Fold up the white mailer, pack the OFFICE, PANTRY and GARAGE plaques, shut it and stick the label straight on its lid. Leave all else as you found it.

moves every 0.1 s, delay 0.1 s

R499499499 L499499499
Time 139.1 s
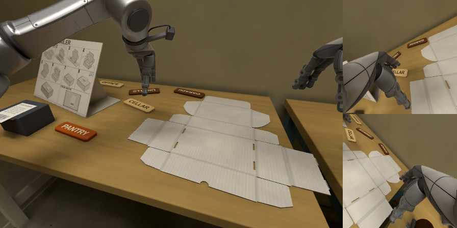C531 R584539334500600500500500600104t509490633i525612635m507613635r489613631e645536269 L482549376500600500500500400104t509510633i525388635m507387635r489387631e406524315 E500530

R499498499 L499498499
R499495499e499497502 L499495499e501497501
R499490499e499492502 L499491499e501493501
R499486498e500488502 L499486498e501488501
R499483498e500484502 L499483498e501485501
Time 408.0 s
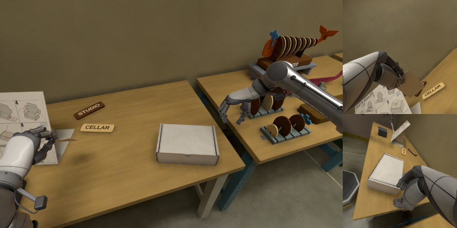C545 R560622363499598482403503524035t514525634i525576635m507576635r489577631e628580290 L410603325487564576494576435000t518454633i526441635m507443635r489453560e378615193 E502544

R486510511496491498500 L542493532500504499500t494489495
R493504505498495498500 L542492531t494489495
L543492530500503500500t494489496
R501499499 L544492531499504500500t494489496e517515568
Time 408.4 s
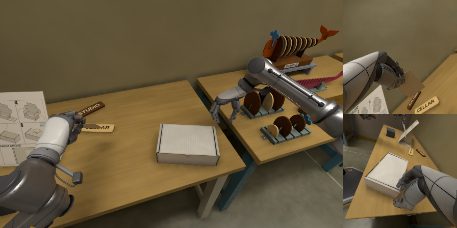C545 R555626367504597476401507511035t514525634i525576635m507576635r489577631e617581300 L428601339491564576492576435000t518454633i526441635m507443635r489453560e376622221 E502544

L543493531499504500500t494489496e521512565
R500500499 L542493532500503500500t494489496e526511560
L542493532500503500500t494489496e530509556
L544494528500503500500t494489496e532506550
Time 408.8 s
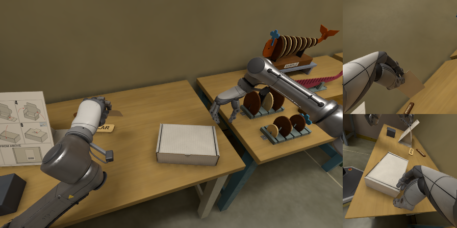C545 R555626367504597477401507512035t514525634i525576635m507576635r489577631e617581301 L446598353494564576489576435000t518454633i526441635m507443635r489453560e386629248 E502544

L546496524500503500500t494489495e535506544
L549500517500503499500t494489495e538507536
L552503510500504499500t494489495e539508527
L552506501t494489496e539509517
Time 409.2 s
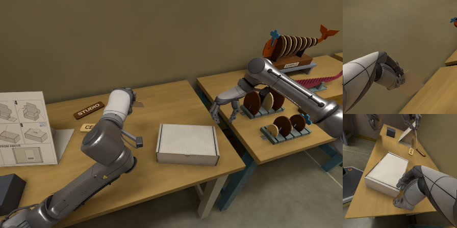C545 R555626367504597477401507512035t514525634i525576635m507576635r489577631e617581300 L466598363497565576487575436000t518454633i526441635m507443635r489453560e401631267 E502544

L551510493500503500500t494489496e538510509
L551512488500503500500t494489496e537510504
L550512487500503500500t494489496e536510502
L549512486500503499500t494489496e535508501
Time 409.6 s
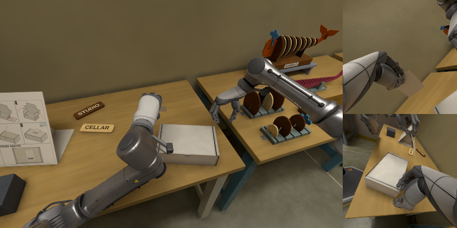C545 R555626367504597477401507512035t514525634i525576635m507576635r489577631e617581300 L489602360499564577484575436000t518454633i526441635m507443635r489453560e417636272 E502544

L549512486500503499500t494489496e534506501
L550512486500504500500t494489496e526498511
L549512487t494489496e523495514
L540511489500503500500t494489496e523498508
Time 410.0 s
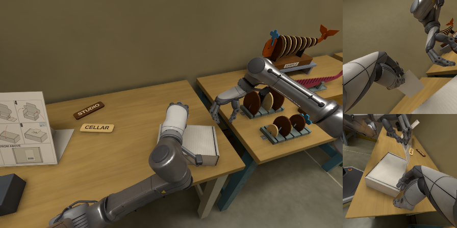C545 R555626367504597477401507512035t514525634i525576635m507576635r489577631e616581300 L510607355503564577481576437000t518454633i526441635m507443635r489453560e432638273 E502544

L530507491t494489496e520500502
L516503494t494489495
Lt494489495
L499500499t494489495
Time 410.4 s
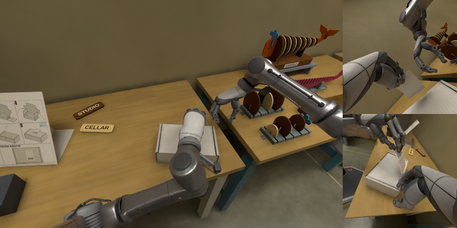C545 R555626367504597477401507512035t514525634i525576635m507576635r489577631e616581300 L522611352504564577480576438000t518454633i526441635m507443635r489453560e440637275 E502544

Lt494489496
Lt494489496
Lt494489496
Lt494489496
R498498500 L498498498t494489496
Lt494489496
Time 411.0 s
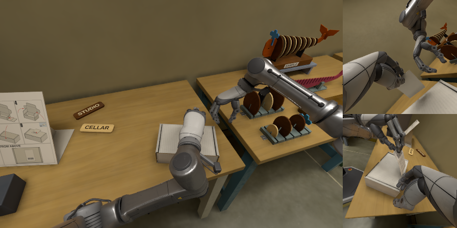C545 R555626367504597477401507512035t514525634i525576635m507576635r489577631e616581300 L522611352504564576480576438000t518454633i526441635m507443635r489453560e440637275 E502544

L499498499t494489496
Lt494489496
Lt494489496
L498502498500499498500t494489495
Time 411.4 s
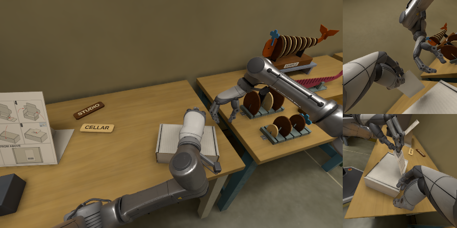C545 R555626367504597477401507512035t514525634i525576635m507576635r489577631e616580301 L522610352504564576480576438000t518454633i526441635m507443635r489453560e440637275 E502544

L497509497500497496500t494489495
R496499498 L497515497500496495500t494489496
R490500497502500501500 L498516497t494489496
R482501496503499501500 L499515496t494489496
